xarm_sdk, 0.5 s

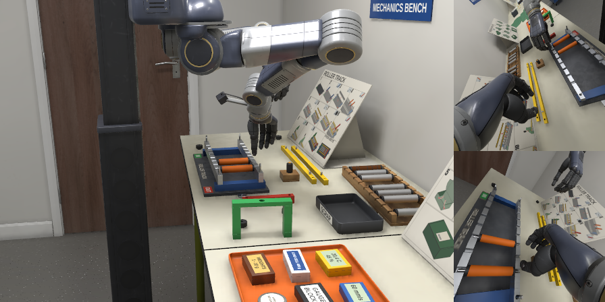R 270 25 105, -1 12 -99, 44 89 10, 37, tips 15 21 125, 21 73 126, 4 73 125, -13 73 122, -28 75 110. L 401 301 204, 0 0 -100, -9 100 0, 26, tips 15 -26 125, 21 -67 126, 4 -67 125, -13 -68 122, -27 -69 109. Base. Camera -125 -1363 511, 21 94 -28, 98 -22 -2
right.set_servo_cartesian([270.0, 25.0, 105.5, 174.0, -3.6, 154.4])
right.set_gripper_position(328)
right.move_thumb(14.6, 20.8, 124.6)
right.move_index(20.9, 72.9, 125.6)
right.move_middle(3.9, 72.7, 125.5)
right.move_ring(-12.6, 73.1, 121.8)
right.move_little(-27.7, 75.1, 109.7)
left.set_servo_cartesian([400.9, 300.9, 203.6, -179.8, 0.0, -174.7])
left.set_gripper_position(227)
left.move_thumb(14.9, -26.3, 124.6)
left.move_index(21.1, -67.1, 125.8)
left.move_middle(4.4, -66.8, 125.3)
left.move_ring(-12.8, -67.5, 121.9)
left.move_little(-27.0, -69.3, 109.0)
base.move(0.0, 0.0, 0.0)

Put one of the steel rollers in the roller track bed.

right.set_servo_cartesian([321.1, -16.0, 101.8, 177.3, -3.7, 132.6])
right.set_gripper_position(330)
right.move_thumb(14.7, 20.6, 124.6)
right.move_index(20.9, 73.0, 125.6)
right.move_middle(3.9, 73.3, 125.5)
right.move_ring(-12.6, 73.2, 121.7)
right.move_little(-27.7, 75.2, 109.7)
left.set_servo_cartesian([400.9, 300.8, 203.5, -179.9, 0.0, -174.7])
left.set_gripper_position(228)
left.move_thumb(14.9, -25.9, 124.5)
left.move_index(21.2, -67.1, 125.8)
left.move_middle(4.4, -66.8, 125.2)
left.move_ring(-12.7, -67.6, 121.8)
left.move_little(-27.1, -69.4, 109.0)
base.move(-0.2, 0.0, 0.0)
